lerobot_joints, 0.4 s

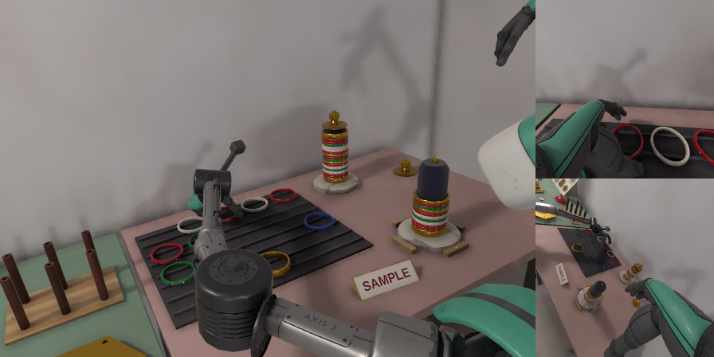R joints 158 51 -63 92 -68 112 -153, 420 -198 365, 0 -1 -100, 87 50 -1, 96, tips 15 -12 123, 21 106 124, 4 106 125, -13 107 122, -28 104 102. L joints 123 43 -96 62 83 -41 61, 836 268 38, 31 -48 -82, -89 -45 -8, 86, tips 15 4 124, 24 -97 126, 6 -97 125, -10 -40 66, -21 -39 59. Torso joints 55. Base. Camera -43 504 507, 84 -35 -41, -41 -91 -9
{"right_j1.pos": 158.3, "right_j2.pos": 51.0, "right_j3.pos": -63.5, "right_j4.pos": 91.7, "right_j5.pos": -67.6, "right_j6.pos": 111.6, "right_j7.pos": -153.5, "right_grip.pos": 100, "right_thumb_x.pos": 15.0, "right_thumb_y.pos": -12.0, "right_thumb_z.pos": 123.1, "right_index_x.pos": 21.1, "right_index_y.pos": 105.6, "right_index_z.pos": 124.2, "right_middle_x.pos": 4.0, "right_middle_y.pos": 106.3, "right_middle_z.pos": 125.3, "right_ring_x.pos": -12.5, "right_ring_y.pos": 106.7, "right_ring_z.pos": 121.6, "right_little_x.pos": -28.1, "right_little_y.pos": 104.4, "right_little_z.pos": 102.2, "left_j1.pos": 122.8, "left_j2.pos": 43.4, "left_j3.pos": -96.4, "left_j4.pos": 61.9, "left_j5.pos": 83.4, "left_j6.pos": -40.9, "left_j7.pos": 61.1, "left_grip.pos": 89, "left_thumb_x.pos": 15.2, "left_thumb_y.pos": 3.5, "left_thumb_z.pos": 124.2, "left_index_x.pos": 23.9, "left_index_y.pos": -97.0, "left_index_z.pos": 125.6, "left_middle_x.pos": 6.5, "left_middle_y.pos": -97.4, "left_middle_z.pos": 124.9, "left_ring_x.pos": -9.9, "left_ring_y.pos": -39.8, "left_ring_z.pos": 66.0, "left_little_x.pos": -21.0, "left_little_y.pos": -39.1, "left_little_z.pos": 59.2, "t1.pos": 55.0, "forward.pos": 0.0, "left.pos": 0.0, "turn_left.pos": 0.0}

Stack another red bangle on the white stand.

{"right_j1.pos": 158.4, "right_j2.pos": 51.0, "right_j3.pos": -63.5, "right_j4.pos": 91.7, "right_j5.pos": -67.6, "right_j6.pos": 111.6, "right_j7.pos": -153.5, "right_grip.pos": 100, "right_thumb_x.pos": 14.9, "right_thumb_y.pos": -12.0, "right_thumb_z.pos": 123.1, "right_index_x.pos": 21.1, "right_index_y.pos": 105.6, "right_index_z.pos": 124.2, "right_middle_x.pos": 3.9, "right_middle_y.pos": 106.3, "right_middle_z.pos": 125.3, "right_ring_x.pos": -12.6, "right_ring_y.pos": 106.7, "right_ring_z.pos": 121.6, "right_little_x.pos": -28.2, "right_little_y.pos": 104.3, "right_little_z.pos": 102.2, "left_j1.pos": 121.7, "left_j2.pos": 43.8, "left_j3.pos": -96.5, "left_j4.pos": 62.6, "left_j5.pos": 82.4, "left_j6.pos": -39.8, "left_j7.pos": 61.9, "left_grip.pos": 89, "left_thumb_x.pos": 15.3, "left_thumb_y.pos": 3.6, "left_thumb_z.pos": 124.3, "left_index_x.pos": 24.0, "left_index_y.pos": -97.3, "left_index_z.pos": 125.6, "left_middle_x.pos": 6.1, "left_middle_y.pos": -97.6, "left_middle_z.pos": 125.4, "left_ring_x.pos": -10.2, "left_ring_y.pos": -40.5, "left_ring_z.pos": 66.1, "left_little_x.pos": -20.7, "left_little_y.pos": -39.1, "left_little_z.pos": 59.1, "t1.pos": 55.1, "forward.pos": 0.0, "left.pos": 0.0, "turn_left.pos": 0.0}
